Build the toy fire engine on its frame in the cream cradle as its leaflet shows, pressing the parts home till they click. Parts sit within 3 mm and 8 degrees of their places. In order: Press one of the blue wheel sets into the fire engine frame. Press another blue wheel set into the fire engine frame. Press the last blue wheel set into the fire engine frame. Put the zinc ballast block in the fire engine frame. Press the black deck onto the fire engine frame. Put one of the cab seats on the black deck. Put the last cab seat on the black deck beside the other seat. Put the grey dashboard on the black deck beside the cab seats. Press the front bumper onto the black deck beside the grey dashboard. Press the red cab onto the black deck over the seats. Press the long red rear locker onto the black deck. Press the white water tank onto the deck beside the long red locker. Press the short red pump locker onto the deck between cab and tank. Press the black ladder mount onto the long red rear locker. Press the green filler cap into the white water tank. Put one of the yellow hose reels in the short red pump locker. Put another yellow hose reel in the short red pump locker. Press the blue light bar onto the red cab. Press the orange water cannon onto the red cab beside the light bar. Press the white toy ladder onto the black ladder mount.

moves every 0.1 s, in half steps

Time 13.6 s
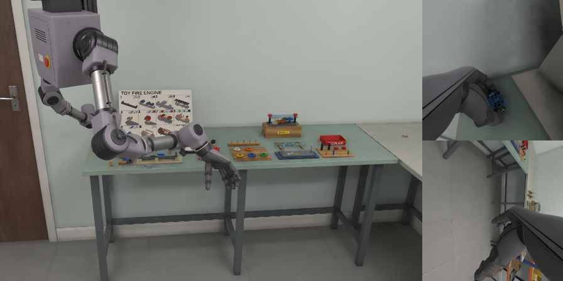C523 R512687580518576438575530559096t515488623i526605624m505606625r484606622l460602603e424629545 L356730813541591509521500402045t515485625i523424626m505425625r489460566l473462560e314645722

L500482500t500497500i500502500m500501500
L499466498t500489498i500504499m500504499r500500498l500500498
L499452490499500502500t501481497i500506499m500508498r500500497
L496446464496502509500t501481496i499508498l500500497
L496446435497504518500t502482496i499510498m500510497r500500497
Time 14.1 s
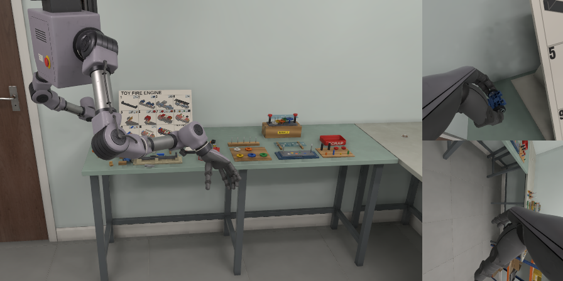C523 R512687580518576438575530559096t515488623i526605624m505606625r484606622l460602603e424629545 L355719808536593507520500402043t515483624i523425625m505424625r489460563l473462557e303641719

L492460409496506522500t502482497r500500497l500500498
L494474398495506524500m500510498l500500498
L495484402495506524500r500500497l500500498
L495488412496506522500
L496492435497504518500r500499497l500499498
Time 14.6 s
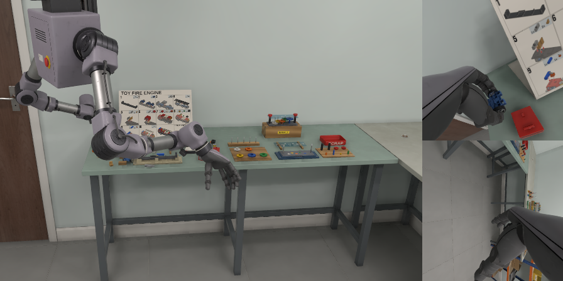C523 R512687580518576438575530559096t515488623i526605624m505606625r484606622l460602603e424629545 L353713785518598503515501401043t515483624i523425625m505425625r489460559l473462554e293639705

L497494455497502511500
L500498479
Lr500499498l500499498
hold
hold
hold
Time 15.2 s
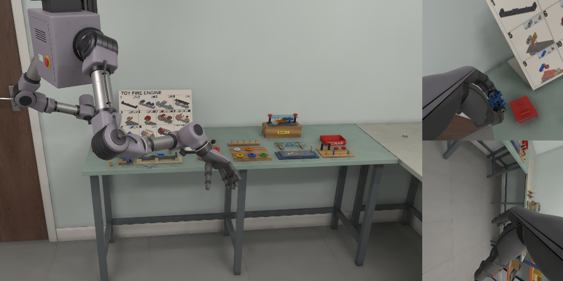C523 R512687580518576438575530559096t515488623i526605624m505606625r484606622l460602603e424629545 L353712779513599502515500401043t515483624i523425625m505425625r488458556l472461551e293639700

B502495500
B507486500
B512475500
B517465500
B521456499
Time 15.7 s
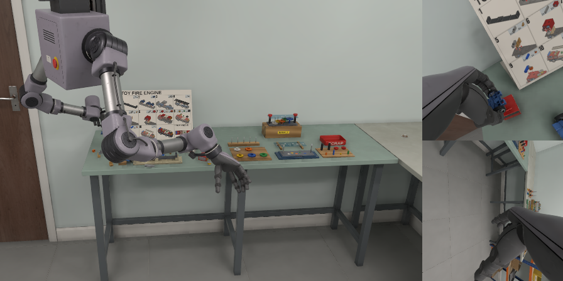C523 R524687574518576438575530559096t515488623i526605624m505606625r484606622l460602603e433629540 L364712773513599502515500401043t515483624i523425625m505425625r488458556l472461551e302639696

B524450499
L502500499501500502500 B527444500
B528441500
B528439500
B529439499
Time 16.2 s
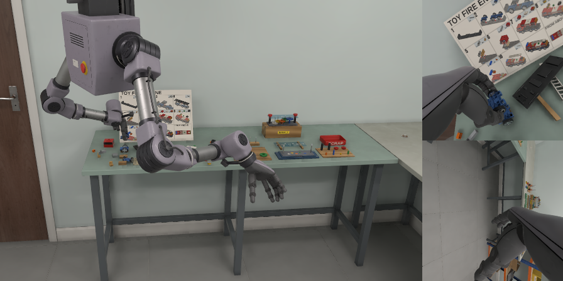C523 R554687557518576438575530558096t515488623i526605624m505606625r484606622l460602603e462629525 L395712757512599502514500401043t515483624i523425625m505425625r488458556l472461551e331640680

B528442499
B527445500
B523451500
B520458500
B515467500
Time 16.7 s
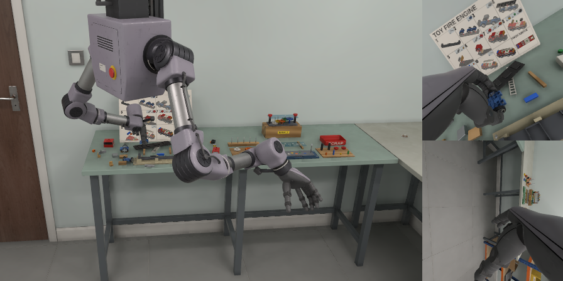C523 R578687544518576438576530558096t515488623i526605624m505606625r484606622l460602603e489629510 L419712745512599502514500401043t515483624i523425625m505425625r488458556l472461551e359640666

B511476500
B506487500
hold
hold
hold
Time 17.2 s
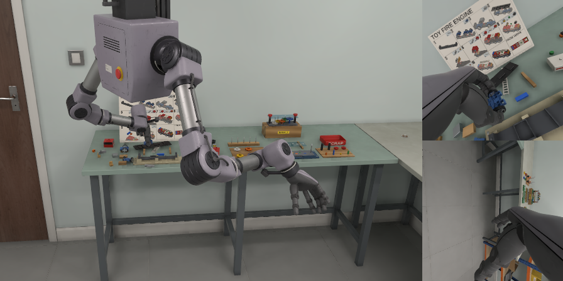C523 R584687541518576438575530558096t515488623i526605624m505606625r484606622l460602603e496629507 L425712742512599502514500401043t515483624i523425625m505425625r488458556l472461551e365640663

hold
hold
hold
L498506486499500504500
L499516467498502509500
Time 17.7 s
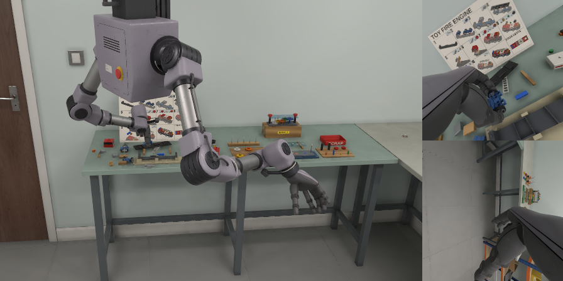C523 R584687541518576438575530558096t515488623i526605624m505606625r484606622l460602603e496629507 L425713740510599502514500401043t515483624i523425625m505425625r488458556l472461551e365640662

L497528447498502513500
L495534439498502515500
L497528453499502511500
L499522473500502506500
L499514490499502502500
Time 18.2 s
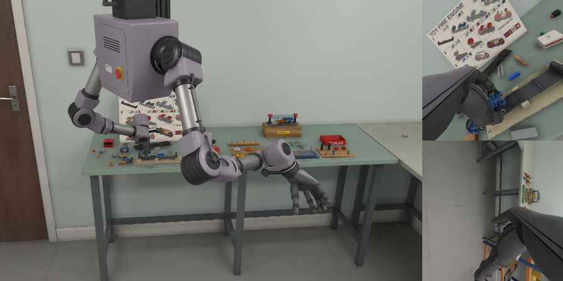C523 R584687541518576438575530558096t515488623i526605624m505606625r484606622l460602603e496629507 L424720728501600500512500401043t515483624i523425625m505425625r488458556l472461551e371643650

L500510494
L499506496
L499504498501500502500
hold
L500500500
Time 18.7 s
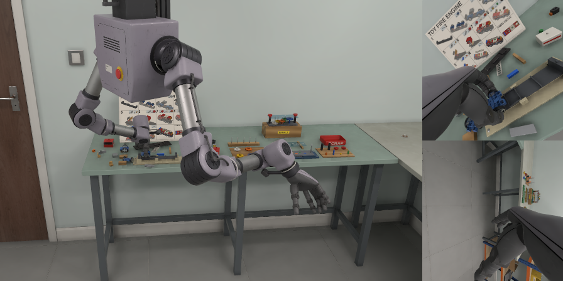C523 R584687541518576438575530558096t515488623i526605624m505606625r484606622l460602603e496629507 L424721728500600500512500401043t515483624i523425625m505425625r488458556l472461551e372644649

hold
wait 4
L498500501
L494504502501502502500
L494516500
L498526501
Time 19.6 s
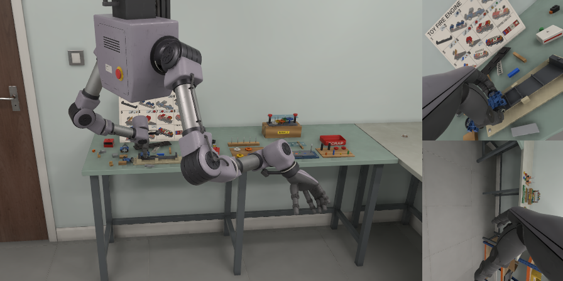C523 R584687541518576438575530558096t515488623i526605624m505606625r484606622l460602603e496629507 L422723728499600500511501401043t515483624i523425625m505425625r488458556l472461551e372644649

L502526499
L500518500
L500510500
hold
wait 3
L499506498t503469492i499515497m500515495r500499501
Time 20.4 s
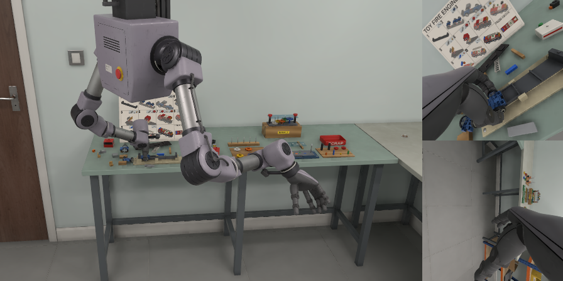C523 R584687541518576438575530558096t515488623i526605624m505606625r484606622l460602603e496629507 L423727728499600501511501401043t515484624i523426625m505426625r488458556l472461551e374645649

L499512498t505454483i498523494m500522491
L499516498t506451480i498524493m500524490r500499500l500499500
L501522496i498524493
L500526494t505451480i498525493m500523492
L498530492
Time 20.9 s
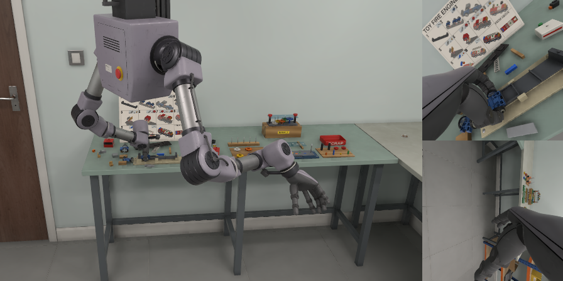C523 R584687542518576438575530558096t515488623i526605624m505606625r484606622l460602603e496629507 L423727728499600501511501401041t514483624i523427625m505427624r488457556l472460551e374645649

L498530492
L498528492499500502500
L498528492
hold
hold
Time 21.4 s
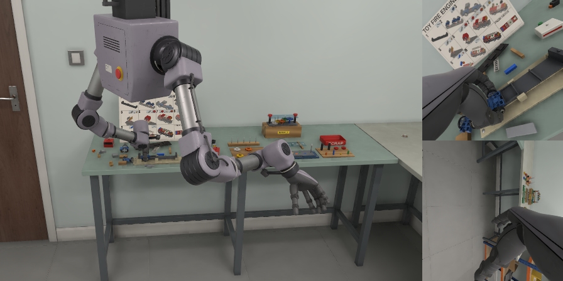C523 R584687542518576438575530558096t515488623i526605624m505606625r484606622l460602603e496630507 L423728728499600501511501401041t514484624i523428625m505427624r488457556l472460551e375645649

L498512494t505456485i498520495m500519494l500500499
L497498497t504462489i499517496m500516496
L498494499t504466491i499516497m500515496
L498494499t503469492i499515497m500514496
L500494500t503471493i499515497
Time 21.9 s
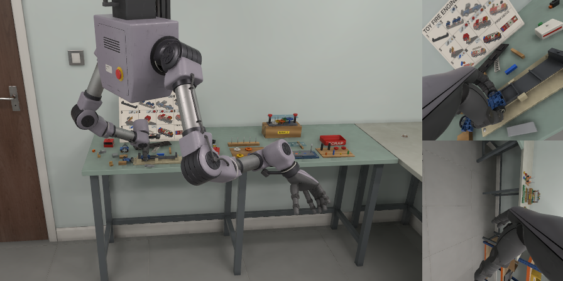C523 R584687541518576438575530558096t515488623i526605624m505606625r484606622l460602603e496629507 L423726728498600500511500401042t515483624i523426626m505426625r488457556l472460550e374645649

Lt502473494i499514497m500513496
Lt502474494
Li499513497m500512496
Lt502475494
Lt502475495
Lt502476495
hold
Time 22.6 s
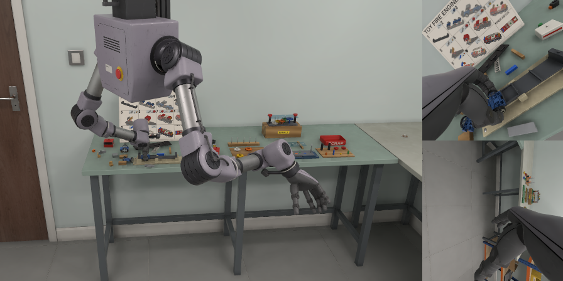C523 R584687541518576438575530558096t515488623i526605624m505606625r484606622l460602603e496629507 L423726728498600500511501401043t515484624i523426625m505426625r488457556l472460550e374645649

Lt501481497i499509498m500508498
L498504499t500494500i500503500m500503500
L498506499t500501500i500499500m500499500
L499506498
Li500499500m500499500
Lt500501500i500499500m500499500
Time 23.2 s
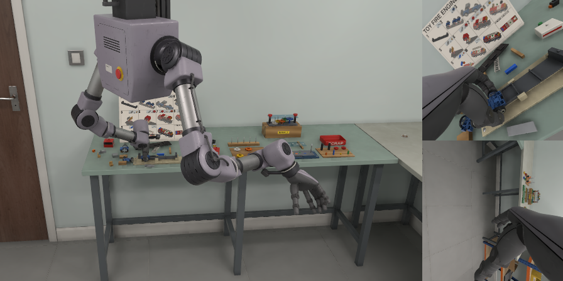C523 R584687541518576438575530558096t515488623i526605624m505606625r484606622l460602603e496629507 L423727728498600500511501401047t515486624i523424626m505424625r488457556l472460550e374645649

Lt500503500i500497500m500497500
Lt500506500i501493500m500493500r500501503l500501503
Lt500504500r500501505l501502505
L501494502t500499500i500498500m500498500r500501505l501503506
L501480502t500501500i500497500m500497500r500501505l500501505
